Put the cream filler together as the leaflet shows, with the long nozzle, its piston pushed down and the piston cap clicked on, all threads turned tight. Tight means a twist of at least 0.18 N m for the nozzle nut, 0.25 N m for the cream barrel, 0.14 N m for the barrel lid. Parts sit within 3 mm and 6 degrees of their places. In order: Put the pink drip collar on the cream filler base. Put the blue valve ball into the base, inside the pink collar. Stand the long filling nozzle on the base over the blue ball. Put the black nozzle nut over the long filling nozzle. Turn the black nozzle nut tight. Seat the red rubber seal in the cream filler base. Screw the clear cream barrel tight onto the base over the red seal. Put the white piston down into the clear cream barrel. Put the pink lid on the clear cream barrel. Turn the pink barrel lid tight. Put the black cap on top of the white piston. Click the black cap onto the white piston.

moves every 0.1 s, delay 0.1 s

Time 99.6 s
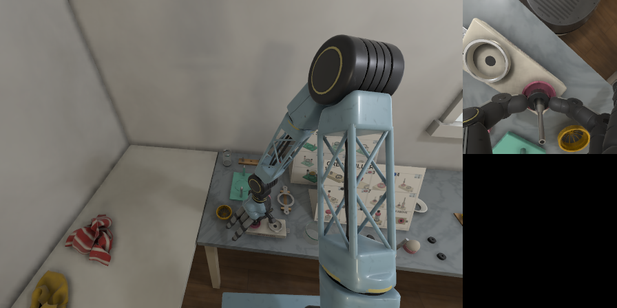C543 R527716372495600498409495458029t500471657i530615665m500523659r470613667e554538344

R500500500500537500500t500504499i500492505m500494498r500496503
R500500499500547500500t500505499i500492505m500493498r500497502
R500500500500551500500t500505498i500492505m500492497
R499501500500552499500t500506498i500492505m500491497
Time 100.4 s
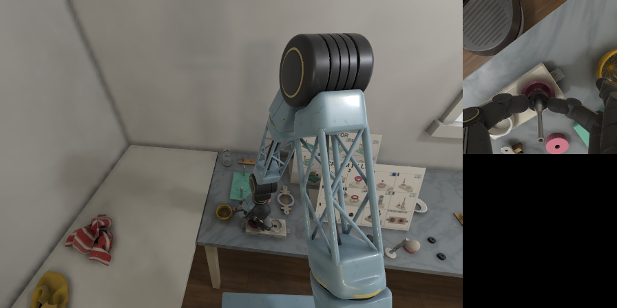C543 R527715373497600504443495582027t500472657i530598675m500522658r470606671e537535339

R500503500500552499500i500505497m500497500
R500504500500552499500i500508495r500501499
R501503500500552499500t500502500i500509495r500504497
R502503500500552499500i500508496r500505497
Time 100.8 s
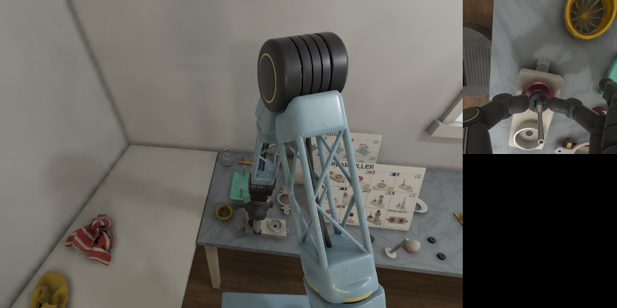C543 R527716373501600506515494599027t500472657i530605671m500522659r470606670e526535337

R501503499500552500500i500506497r500505497e465506494
R500502499500550500500i500503498
R499502499499542499500
R499502499499532499500i500501499r500501499
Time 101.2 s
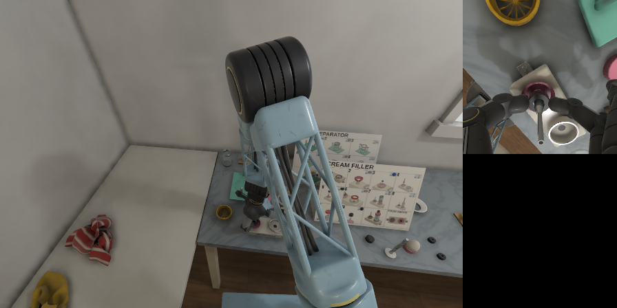C543 R528716373504600503576495565027t500472657i530611668m500523659r470611668e512538334

R499502499500517499500
R500502498500506500500
Rm500495499
Ri500499501m500494498r500499501
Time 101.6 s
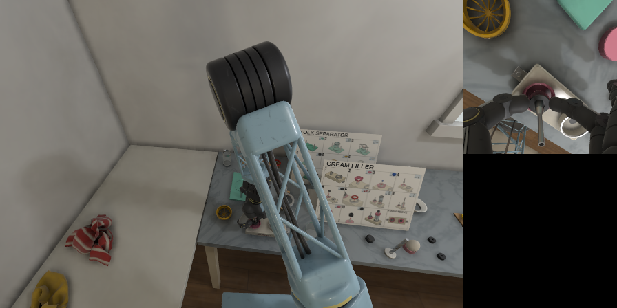C543 R528716373504600503586495551027t500473657i530611667m500523659r470612667e508539333

Rm500495499
Rt500501500m500498500r500499500
Rt500499500i500500499m500501500r500500499
Ri500501499r500501499
Rt500498500i500501499m500501500
Rt500498500
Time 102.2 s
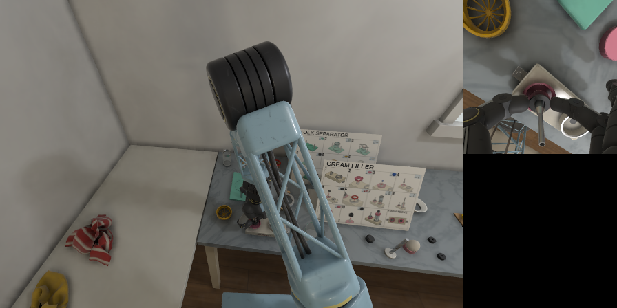C543 R528716373505600503586495552030t500472657i530611667m500525659r470611667e508539333

Rt500496500m500502500
Rt500495500i500504497m500505500r500504497
Ri500509494m500506500r500508494
Rt500498501i500510493r500510493
Ri500508494m500502500r500508494
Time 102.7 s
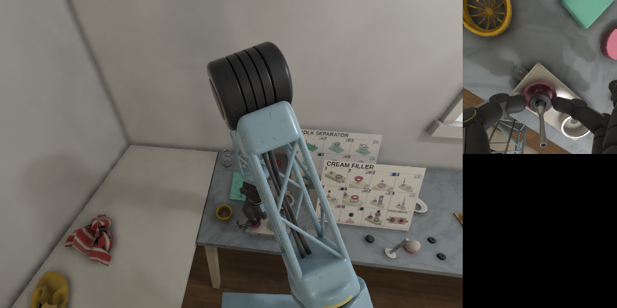C543 R528716372504600503585495552040t500467657i530618663m500531660r470617663e508539333

Ri500504496m500500501r500505496
R500500500500498500500i500503497r500502498
R500500500500488500500m500499500r500504496
R501500500500476500500m500499500
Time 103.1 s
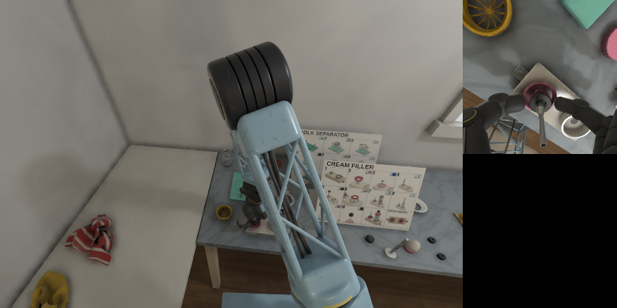C543 R528717372504600503584495554042t500467658i530623658m500532660r470621660e510539333

R501500500500463500500i500501499
R500500500500453501500r500503497
R499500500500449501500
R500499500500449501500
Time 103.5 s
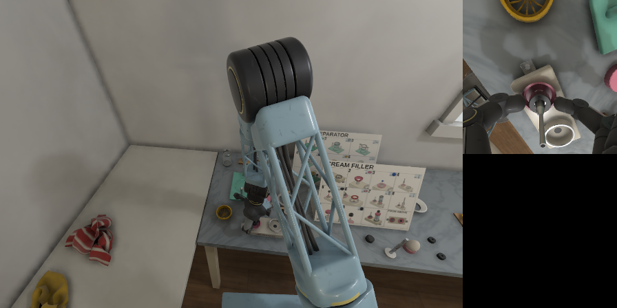C543 R528717372502600505540495592041t500467658i530624657m500531660r470621660e522537336

R500499500500449501500
R500500500500448501500r500503497
R500500500500448501500
R501500499500449500500
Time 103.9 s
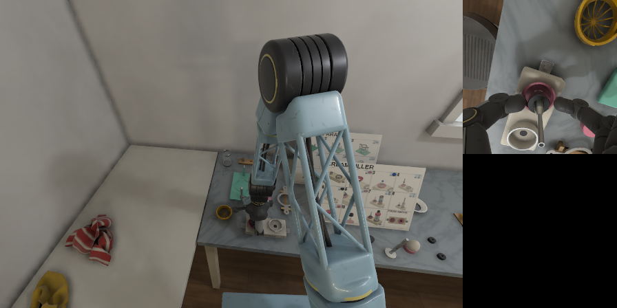C543 R527716373498600505465494593041t500467658i530624657m500531660r470620661e534536339

R501500499500450500500r500503497
R500500500499449501500
R500500500499449501500r500503497
R501500500500449501500r500503497
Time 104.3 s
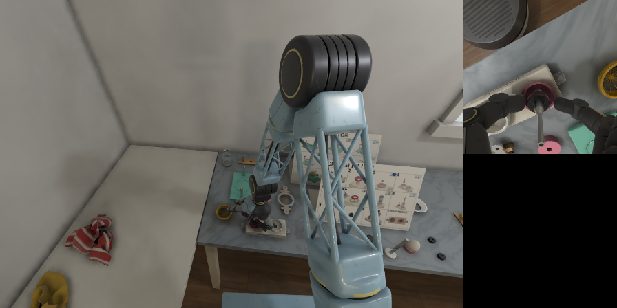C543 R527716372496600503415495552041t500467658i530624657m500531660r470619662e541536341

R500500500500449500500r500503497
R500500500500451500500r500503497
R500500500500459500500
R501500500500469501500r500505496
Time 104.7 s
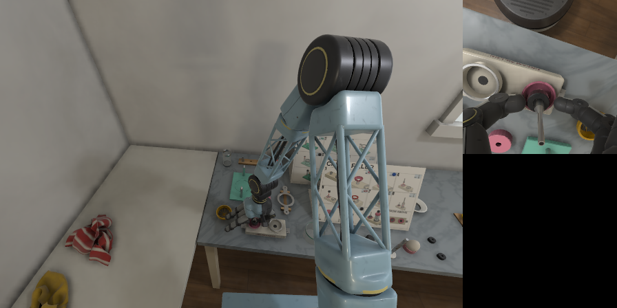C543 R527716372495600499404495471041t500467658i530624657m500531660r470616664e553538344

R501500500500483501500
hold
Rr500505496
Rr500505496
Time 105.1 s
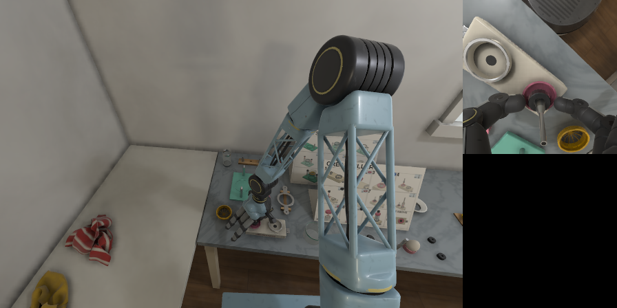C543 R527716372495600498413495451041t500467658i530624657m500531660r470620661e556538344

Rt500502500m500498500
Rt500506500m500495500
Rm500495500
Rm500495500
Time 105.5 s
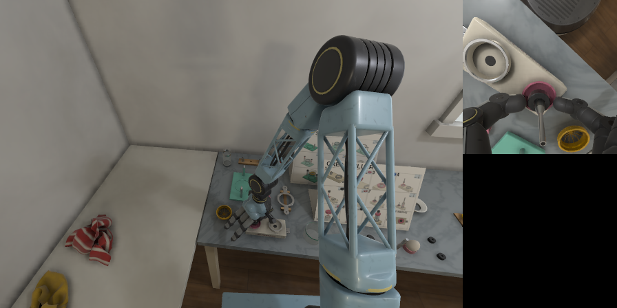C543 R527716372495600498413495452038t500468658i530624657m500529660r470624657e556538344

Rt500498500m500495500
Rm500495500
Rt500502499i500499501m500495498r500499501
Rt500510496i500495504m500486493r500495504
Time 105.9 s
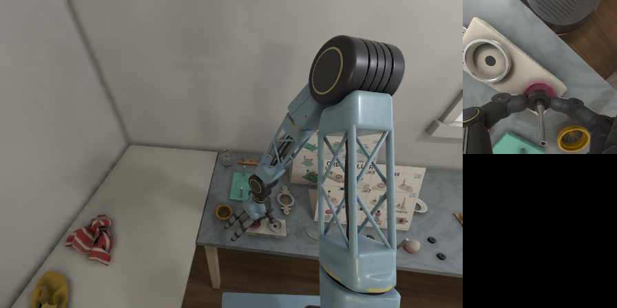C543 R527716372495600498413494452031t500469658i530624657m500524661r470625657e556538344

R500500500t500514494i500493506m500482490r500493506
Rt500509496i500492506m500488494r500493506
R501500500500501500500t500509497i500492506m500487495r500492506
R500500499500511499500i500492506m500488495r500492506
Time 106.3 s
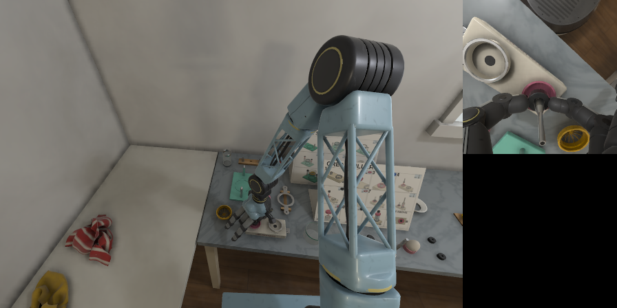C543 R527716372495600498412494452027t500472657i530617663m500523659r470618663e556538344

R500500499500524499500i500492505m500487495r500492506
R500500500500537500500t500511495i500492505m500484492r500492505
R500500500500547500500t500512494i500492505m500482491r500492505
R499501500500552500500t500514493i500492505m500480490r500493504
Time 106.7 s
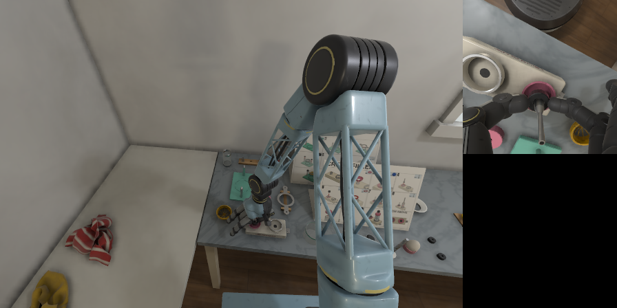C543 R527716372494600500401494490026t500472657i530608669m500522659r470608670e549537343

R499502501500553499500t500516492i500492504m500477488r500493504
R499503501500552499500t500517491i500492504m500476487r500494503
R499503501500553500500i500493504r500495502
R500504501500553500500r500496502
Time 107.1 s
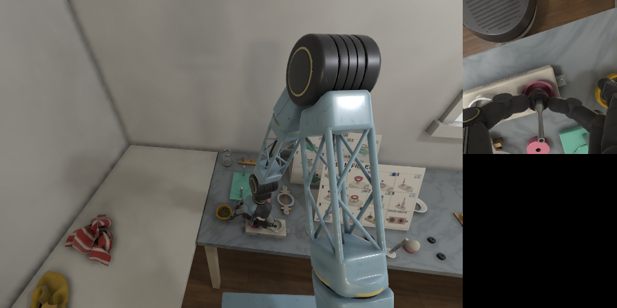C543 R527716372496600503421495561026t500472658i530598674m500522658r470600674e540535340

R501504501500553500500m500476488r500496502
R502504502500554499500t500517492m500474487r500496502
R505504502500554499500
R508504502500554499500
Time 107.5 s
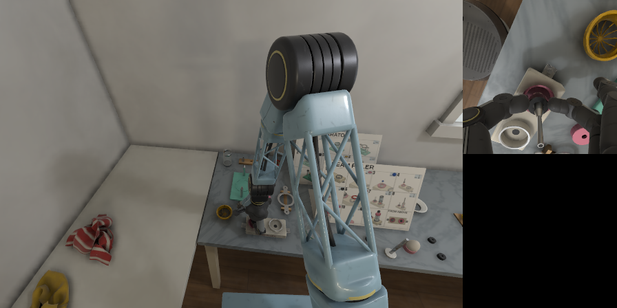C543 R527716373499600505485495599025t500473657i530595677m500522659r470596676e529535338

R505503500500554500500
R504503499500554500500e469506495
R503503499500552500500e465508494
R503504498500544499500
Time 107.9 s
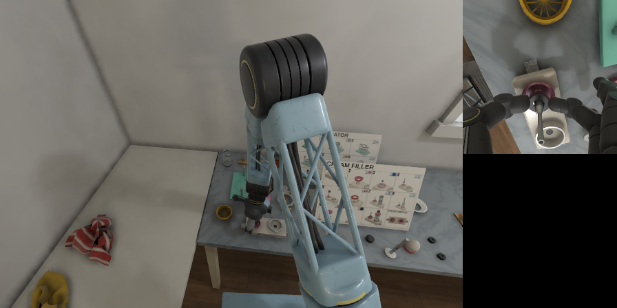C543 R527716373503600505557495582026t500473657i530595677m500522659r470595677e514537334

R504504495500534499500
R505504493500520500500
R503503494
hold
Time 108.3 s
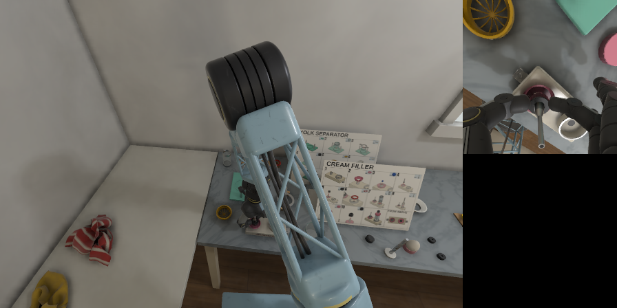C543 R527716374504600503585494553025t500474657i530595677m500523660r470595677e508539332

hold
Rt500508496m500485493
Rt500499500m500499500
Rm500500501
Rm500501500
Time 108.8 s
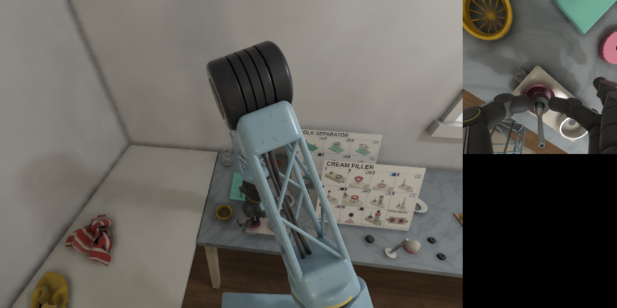C543 R528716373505600503585494553026t500474657i530595677m500523660r470595677e508539333

Rt500498500
Rm500500499
Rt500494500i500502499m500504499r500501499
Rt500490502i500515491m500508500r500511495
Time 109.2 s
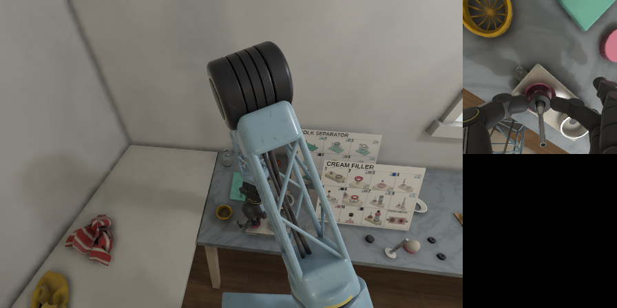C543 R528716373505600503585494553032t500471657i530595677m500526660r470596676e508539333

Rt500491501i500519489m500511500r500521487
Rt500495500i500519488m500507500r500520488
Rt500498500i500517488m500503500r500516488
Ri500512491r500511491
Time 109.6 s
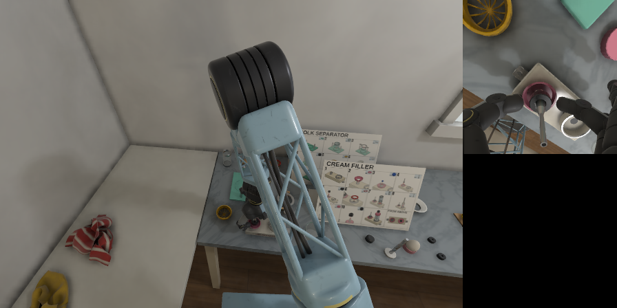C543 R528717372505600503585494552049t500463657i530616664m500535660r470617663e509539333

R500499500m500499500r500507494
R500497500i500503497
R500492500i500501499
R500483500
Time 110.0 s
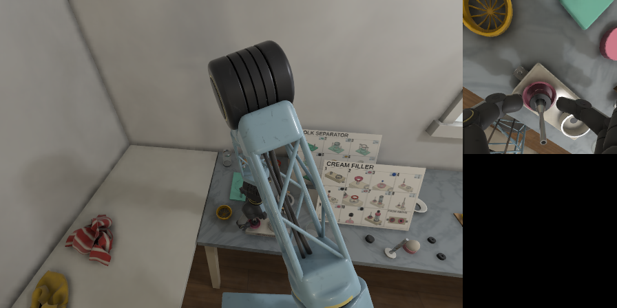C543 R528715372504600503585495552048t500463658i530624658m500535660r470624657e508538331

R500473500
R500463500
R501458501
R500457504499498499500
